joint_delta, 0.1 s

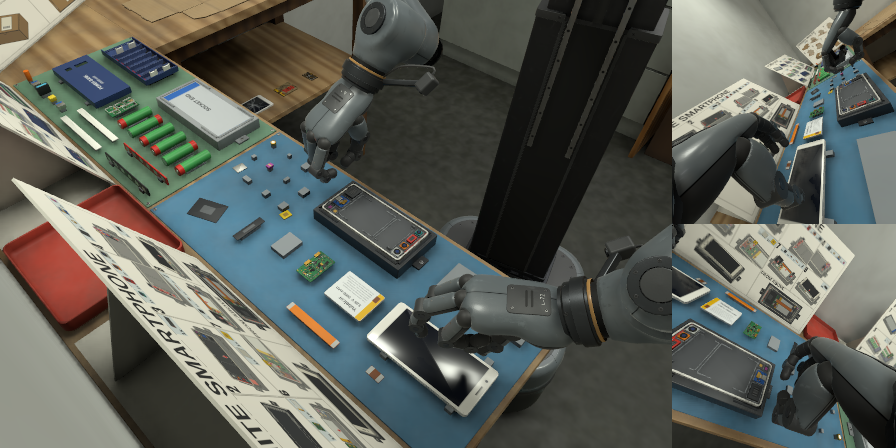R joints -13 54 -39 126 -8 -70 84, 407 -264 59, 0 1 -100, 91 -42 0, 6, tips 18 30 107, 25 61 108, 6 43 73, -13 40 65. L joints 85 31 -123 61 -146 -32 -119, 596 -2 74, 9 -33 -94, -25 91 -34, 60, tips 17 -8 124, 27 -84 125, 6 -85 124, -13 -41 67. Torso joints 753. Camera 934 34 604, -58 -33 -74, -49 87 -1

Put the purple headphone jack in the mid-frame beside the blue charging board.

R458562555496541566503499t500500500i500500500m500500501r500500501 L499499500499500500500501t500501500i500500500m500500500r500500500
